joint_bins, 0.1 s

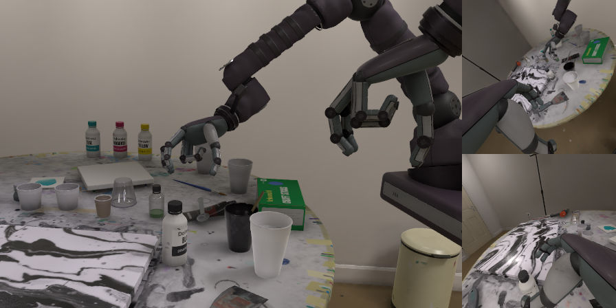R joints -16 37 -32 93 96 26 -55, 723 -152 193, 30 68 -67, 93 -38 3, 76, tips 15 -3 139, 24 88 141, 6 88 140, -9 32 70, -22 31 62. L joints 16 8 17 94 8 56 -56, 558 270 342, 0 0 -100, -65 76 0, 70, tips 15 1 140, 24 -84 141, 7 -85 140, -9 -33 70, -22 -32 63. Torso joints 485. Camera 916 749 484, -29 -92 -27, -96 29 4

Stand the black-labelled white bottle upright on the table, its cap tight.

128 128 128 128 127 128 129 169 128 128 128 128 128 128 128 128 128 128 128 128 128 128 128 128 128 128 128 128 128 128 157 128 128 128 128 128 128 128 128 128 128 128 128 128 128 128 128
